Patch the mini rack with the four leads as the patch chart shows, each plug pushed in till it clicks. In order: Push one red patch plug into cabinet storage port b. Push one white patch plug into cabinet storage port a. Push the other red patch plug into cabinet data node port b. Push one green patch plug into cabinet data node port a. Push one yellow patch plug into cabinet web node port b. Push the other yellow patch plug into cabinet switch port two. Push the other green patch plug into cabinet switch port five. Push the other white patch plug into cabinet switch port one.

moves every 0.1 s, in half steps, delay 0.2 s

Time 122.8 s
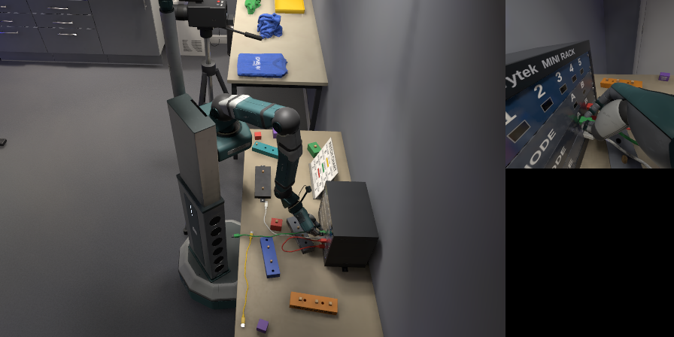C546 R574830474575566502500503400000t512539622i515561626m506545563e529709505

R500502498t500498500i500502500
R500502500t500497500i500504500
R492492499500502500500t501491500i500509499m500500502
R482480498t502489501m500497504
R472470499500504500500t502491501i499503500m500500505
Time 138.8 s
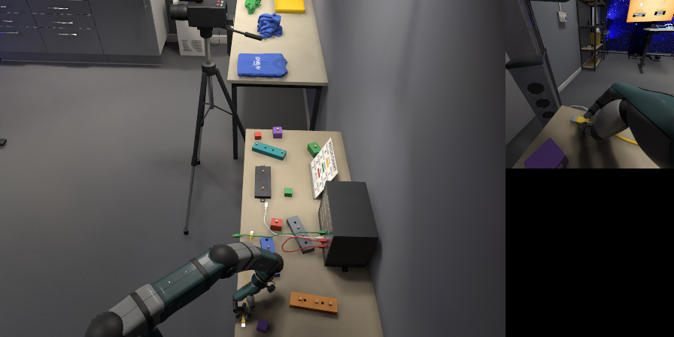C546 R493850390502576434400505502000t515535623i516557625m507543571e478744388

R496406518499506486500m500500497
R494392520498510478500
R492388519499514472500m500500497
R490388517499518470500
R488388517499520468500m500500497
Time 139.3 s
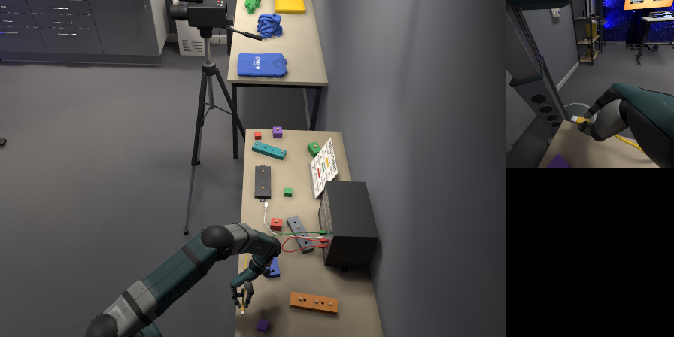C546 R492825395511574434403522509000t515535623i516557625m507544567e473716389

R484390519501520470500
R480392520503518472500
R476392522503518472500i506471485m500501498
R474394524504520474500
R474400522505526472500
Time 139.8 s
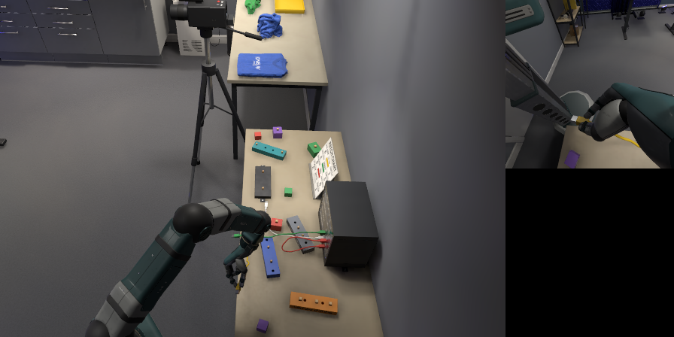C546 R488796400519571433416547526000t515535623i516557625m507544564e459687382

R478408520505534468500
R486420519507542469500
R497438516509544471500
R503454512511546473500
R507466511510550475500
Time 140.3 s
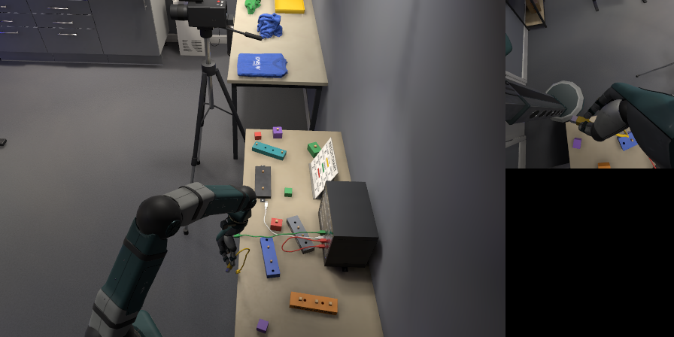C546 R482771406516570431449566555001t515535623i516557625m507545563e445670371

R511470509510550479500
R511472507512550481500
R511474507514550481500
R511476507516550481500
R514476505516550483500
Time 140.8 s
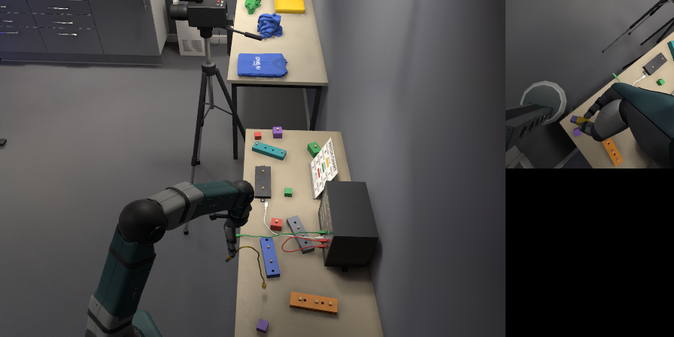C546 R484764409498576435494564576001t515535623i516557625m507545563e440663363

R514476505515550485500
R512478505517550486500
R512478503519550486500
R512478501521550488500
R514480501521550490500
